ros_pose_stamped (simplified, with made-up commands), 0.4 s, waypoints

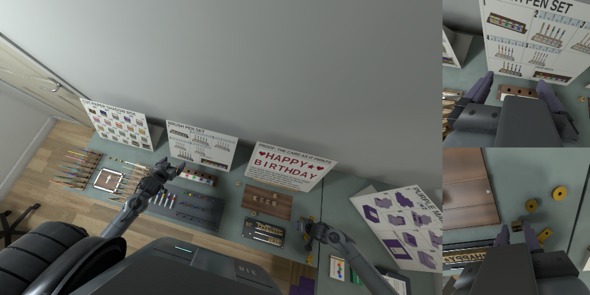R 176 -470 40, 0 0 -100, 5 -100 0, 33. L 312 300 229, 67 0 -74, 0 -100 0, 94. Base. Camera 210 14 1006, 30 8 -95, 26 -97 0
right_pose: {position: {x: 0.1762, y: -0.4695, z: 0.0396}, orientation: {x: 1.000, y: 0.024, z: 0.001, w: 0.000}}
right_gripper: {position: 0.0331}
left_pose: {position: {x: 0.3118, y: 0.3001, z: 0.2289}, orientation: {x: 0.933, y: -0.001, z: 0.360, w: 0.000}}
left_gripper: {position: 0.0940}
base: {forward: 0.0000, left: 0.0000, turn_left: 0.000}

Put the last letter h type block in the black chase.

right_pose: {position: {x: 0.1756, y: -0.4692, z: 0.0232}, orientation: {x: 1.000, y: 0.023, z: 0.001, w: 0.000}}
right_gripper: {position: 0.0171}
left_pose: {position: {x: 0.3118, y: 0.3003, z: 0.2289}, orientation: {x: 0.933, y: -0.001, z: 0.360, w: 0.000}}
